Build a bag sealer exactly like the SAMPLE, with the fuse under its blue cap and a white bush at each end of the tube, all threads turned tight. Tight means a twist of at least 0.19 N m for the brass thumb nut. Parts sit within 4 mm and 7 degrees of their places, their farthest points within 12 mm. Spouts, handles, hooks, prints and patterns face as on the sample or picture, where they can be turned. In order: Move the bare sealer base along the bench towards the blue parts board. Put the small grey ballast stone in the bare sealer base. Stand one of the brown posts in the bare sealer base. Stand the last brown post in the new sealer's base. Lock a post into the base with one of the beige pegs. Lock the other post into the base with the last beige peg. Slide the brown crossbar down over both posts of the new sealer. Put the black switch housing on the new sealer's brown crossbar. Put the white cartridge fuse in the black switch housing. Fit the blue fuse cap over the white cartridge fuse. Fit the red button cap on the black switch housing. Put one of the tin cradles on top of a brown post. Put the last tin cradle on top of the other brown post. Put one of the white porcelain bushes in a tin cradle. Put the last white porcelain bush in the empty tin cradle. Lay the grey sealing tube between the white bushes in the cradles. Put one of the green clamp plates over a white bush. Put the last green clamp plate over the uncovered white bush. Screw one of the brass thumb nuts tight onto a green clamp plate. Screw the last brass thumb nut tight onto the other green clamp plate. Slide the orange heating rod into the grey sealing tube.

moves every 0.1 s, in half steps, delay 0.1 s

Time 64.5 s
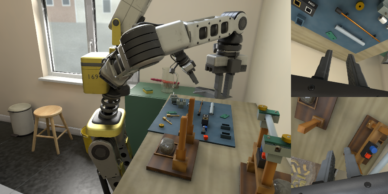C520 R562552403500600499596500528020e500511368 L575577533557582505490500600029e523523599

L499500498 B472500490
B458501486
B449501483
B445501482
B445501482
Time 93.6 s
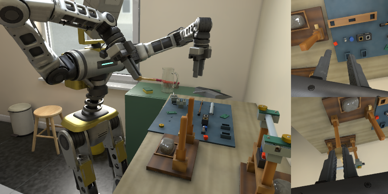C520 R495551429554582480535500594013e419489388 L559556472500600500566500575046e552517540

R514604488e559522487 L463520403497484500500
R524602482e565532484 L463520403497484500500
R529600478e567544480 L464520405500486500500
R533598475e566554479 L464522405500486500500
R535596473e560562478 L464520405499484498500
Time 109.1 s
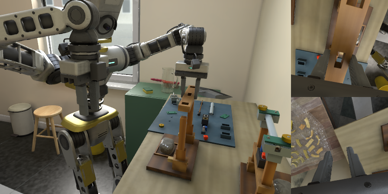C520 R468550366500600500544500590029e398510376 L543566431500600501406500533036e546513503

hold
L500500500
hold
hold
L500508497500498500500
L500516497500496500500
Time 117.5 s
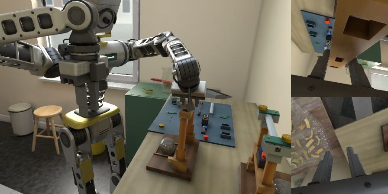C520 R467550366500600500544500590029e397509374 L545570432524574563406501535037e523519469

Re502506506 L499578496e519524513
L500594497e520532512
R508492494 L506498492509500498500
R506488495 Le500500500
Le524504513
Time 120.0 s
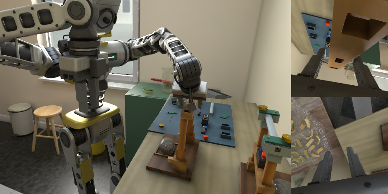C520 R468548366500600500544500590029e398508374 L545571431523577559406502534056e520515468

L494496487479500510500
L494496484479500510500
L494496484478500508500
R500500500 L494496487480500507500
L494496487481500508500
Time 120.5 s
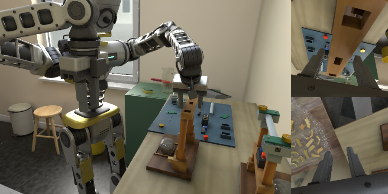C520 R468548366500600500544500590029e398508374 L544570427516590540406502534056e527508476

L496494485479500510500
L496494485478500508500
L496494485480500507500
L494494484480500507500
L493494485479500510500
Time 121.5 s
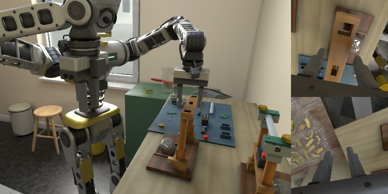C520 R468548366500600500544500590029e397508374 L541566419502600504406501534056e536503488

L496496493487500506500
L498496494493500504500
hold
hold
hold
hold
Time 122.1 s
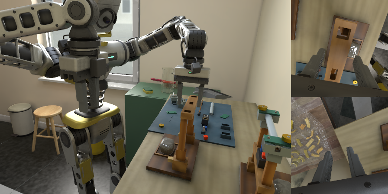C520 R468548366500600500544500590029e397508374 L540565417499600495406500534056e539503492

hold
hold
L500502500
hold
L500502500
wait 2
Re501510502 L504506515497500500500e508508519
L513508531e517506536
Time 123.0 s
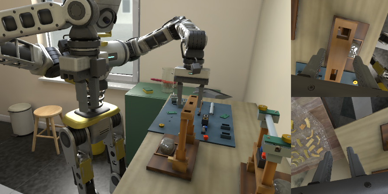C520 R468548366500600500544500590029e398508374 L540566417499600495406500534056e539503491

L519508544498498501500e521498547
L519510547497498503500
L515518540
L512522527
L506520513500500500500
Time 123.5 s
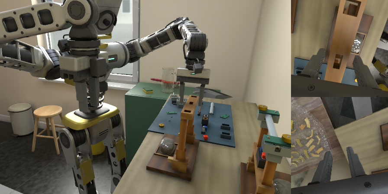C520 R468548366500600500544500590029e398509374 L544569428498600493406501533056e544504503

L501514504
hold
hold
L500500500500500500460
L500500500500500500460
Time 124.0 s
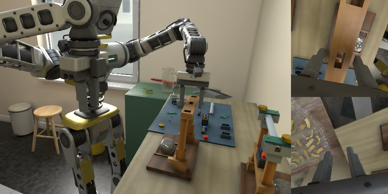C520 R468548366500600500544500590029e398509374 L545572429498600493406501533056e545505505

L500500500500500500462
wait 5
L500498500
hold
hold
L499498498
L497498500500502500500
L496498501500504500500
L496498501500504500500
L496498501500504500500
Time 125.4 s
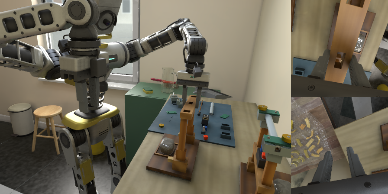C520 R468548366500600500544500590029e398509374 L544572430498600492406501535036e545505505

L496498501500504500500
L497498500500504500500
hold
L500498500
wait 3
L500500500
L500500500502500499500
L500502500503500497500
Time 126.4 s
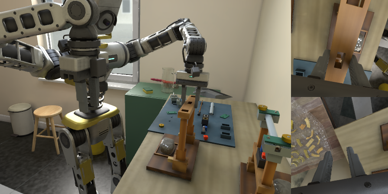C520 R468548366500600500544500590029e398509374 L544572430498600492407501537036e546505505

L500504500506500498500
hold
L500502500
L501502502504502499500
L501504502
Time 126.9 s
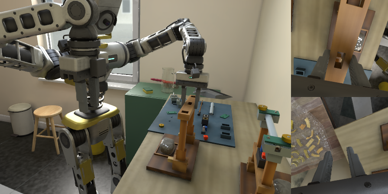C520 R468548366500600500544500590029e398509374 L544573430499600494407501537036e545505504

L501504502504500499500
L501504502504500499500
L500504500506500498500
L500504500
hold
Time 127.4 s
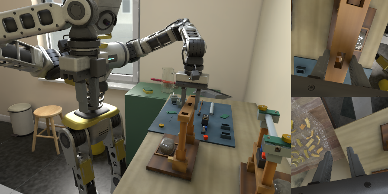C520 R468548366500600500544500590029e398509374 L544574430500600498407500537036e544505502

L500502500502500499500
hold
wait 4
L500502500
L500506500
L500512500
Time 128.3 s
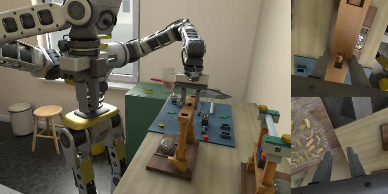C520 R468548366500600500544500590029e398509374 L544574430500600499407500537036e544505501

L501516502500500500500
L501518502
L501522502
L500524500
L500524500
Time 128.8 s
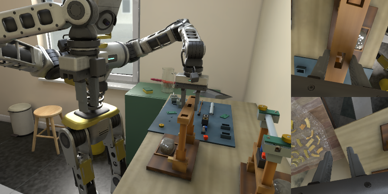C520 R467548366500600500544500590029e398509374 L544575430501600499407501537037e544506501

L500522503501498502500
L500520503
hold
hold
hold
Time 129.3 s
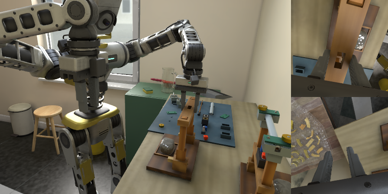C520 R468548367500600500544500590029e398509374 L544577430500600499407501536036e545507501

Re503510503 L497526497e500520497
L497540497
L497554497
L499554496
L499566498495500504500
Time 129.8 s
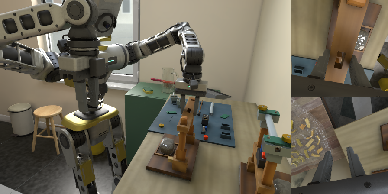C520 R467548366500600500544500590029e398511374 L544580430501600501407501536037e544509500

L498576494
L499584498
L496580495
L496576495
L499578498503500503500
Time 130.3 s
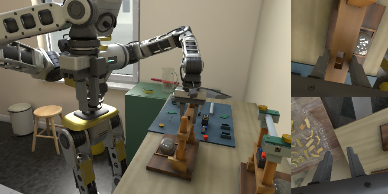C520 R467548367500600500544500590029e398511374 L544590431500600498406501535037e547515500

L499576498
L499576498
L497572497
L496566493501500502500
L499564498
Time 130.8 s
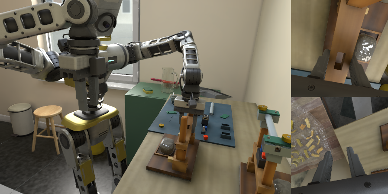C520 R467548367500600500544500590029e398511374 L544600430500600499406501535037e547520498

L496560495
L496552495
L497544497
hold
hold
L499526496
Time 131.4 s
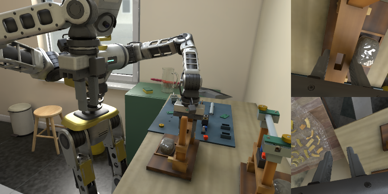C520 R467548367500600500544500590029e398511374 L544604430499600496406500535036e548522499

L498516494504500499516
L498512494
hold
hold
hold
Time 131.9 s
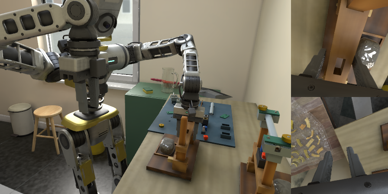C520 R467548366500600500544500590029e398511374 L543605429499600498406500535052e548522497

hold
hold
hold
Re501510502 L500484500
L502464499
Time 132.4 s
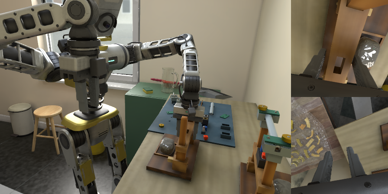C520 R468548366500600500544500590029e398511374 L543605430499600498406500535052e548522497

L500440500
L500424500
L506424500
L517436504
L541458515503500500500
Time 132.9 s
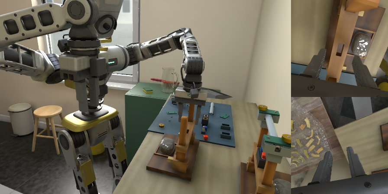C520 R468548366500600500544500590029e398512375 L545585430499600498406500535052e546514501

L567482524
L585506530
L594522534500500500503
L595526535
L595528535e512524511
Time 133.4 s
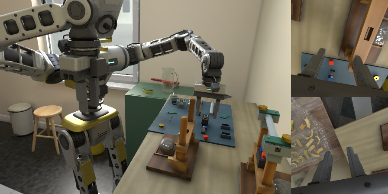C520 R468548366500600500544500590029e398512375 L565585437499600499406499535055e550518507

L593530539
L590530545502500499500
L574532560
L556534576
L529532591500498497500
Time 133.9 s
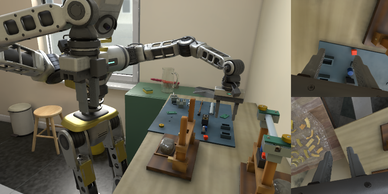C520 R468548366500600500544500590029e398512375 L588594451499600500406499535055e553525511

L506530597
L491528599
L484528599
L481526602e493514600
L481524599e486516595
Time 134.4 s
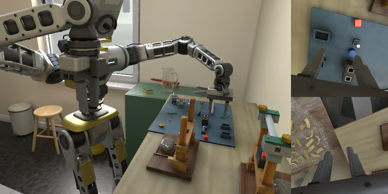C520 R468548366500600500544500590029e398512375 L588602478500600499406500534055e555526536

L484524589501500502500e483516579
L486522577e479520572
L489516559e484524553
L492510540e487518537
L497506518e494510515
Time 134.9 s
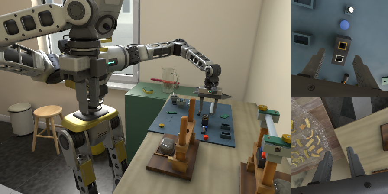C520 R468548366500600500544500590029e398512375 L584608500500600500406500534055e550533560

L498502504
L500500500
hold
hold
L500514500502498499500
L500528500
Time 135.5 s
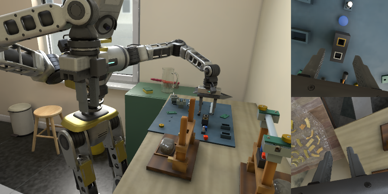C520 R468548366500600500544500590029e399512375 L584608501500600500406500534055e550533561

L500538500
L501542502
L501540502
L500532500
L500522500
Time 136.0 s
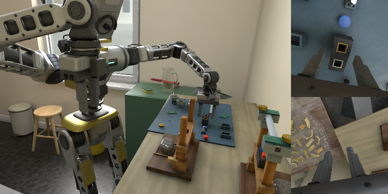C520 R468548366500600500544500590029e399512375 L584619501500600501406500533055e551536558

L500512500
hold
hold
L500500500500500500460
L500500500500500500460
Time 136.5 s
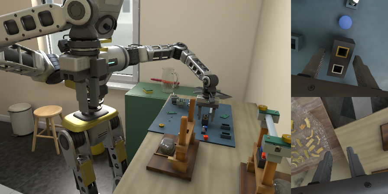C520 R468548366500600500544500590029e399512375 L584621501500600501406500533055e551537558

L500500500500500500463
hold
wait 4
L500484500
L500466497
L503452487
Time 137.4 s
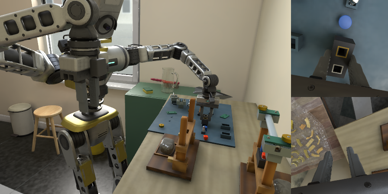C520 R468548366500600500544500590029e399512375 L584620501500600501406500533033e551537558

L504446476
L509454448
L514466423e522480432
L515472409e522480417
L517470405e518484409
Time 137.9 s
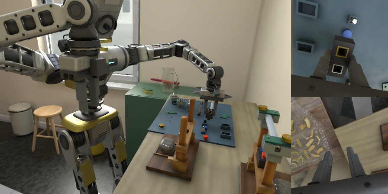C520 R468548366500600500544500590029e399512375 L586608490500600501406500533033e553532551

L517470405
L516470403
L511468402
L502466402
L480464410499502498500
